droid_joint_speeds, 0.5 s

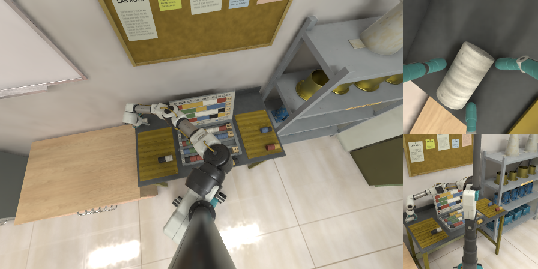R joints 68 21 -88 37 -120 61 72, 747 -264 13, 26 -26 -93, -65 66 -37, 74, tips 0 -44 199, 38 22 199, -37 22 199. Torso joints 510. Base. Head -57 68. Camera 9 -55 1182, 20 -31 -93, -84 -55 0

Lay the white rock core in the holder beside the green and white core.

[0.00, 0.00, 0.00, 0.00, 0.00, 0.00, 0.00, 0.73, 0.000, 0.023, 0.000, -0.022, -0.012, 0.000, 0.019, -0.013, 0.000, 0.000, 0.000, 0.000, 0.000, 0.00, 0.00]
